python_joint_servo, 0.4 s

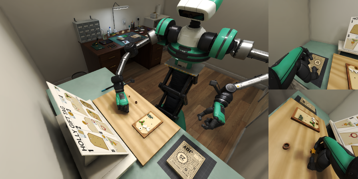R joints 64 35 -72 67 93 -48 -43, 589 -122 874, 4 4 -100, 49 87 5, 18, tips 17 24 107, 17 70 108, 7 43 74, -10 40 65, -22 39 60. L joints 24 92 -43 129 11 -39 128, 490 303 1020, 50 -42 -76, -79 -57 -20, 14, tips 17 -26 106, 17 -68 108, 7 -43 74, -10 -40 66, -21 -39 60. Torso joints 323. Base. Camera 953 272 1543, -56 -48 -67, -65 76 0
right.servo_j([1.109, 0.610, -1.263, 1.170, 1.631, -0.832, -0.745])
right.gripper.move(0.018)
right.move_thumb(0.017, 0.024, 0.107)
right.move_index(0.017, 0.070, 0.108)
right.move_middle(0.007, 0.043, 0.074)
right.move_ring(-0.010, 0.040, 0.065)
right.move_little(-0.022, 0.039, 0.060)
left.servo_j([0.414, 1.607, -0.742, 2.255, 0.196, -0.676, 2.236])
left.gripper.move(0.014)
left.move_thumb(0.017, -0.026, 0.106)
left.move_index(0.017, -0.068, 0.108)
left.move_middle(0.007, -0.043, 0.074)
left.move_ring(-0.010, -0.040, 0.066)
left.move_little(-0.021, -0.039, 0.060)
torso.move(0.323)
base.move(0.000, 0.000, 0.000)

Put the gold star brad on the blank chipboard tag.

right.servo_j([1.116, 0.621, -1.261, 1.191, 1.626, -0.841, -0.729])
right.move_index(0.017, 0.070, 0.107)
left.move_thumb(0.017, -0.026, 0.107)
left.move_little(-0.021, -0.038, 0.060)
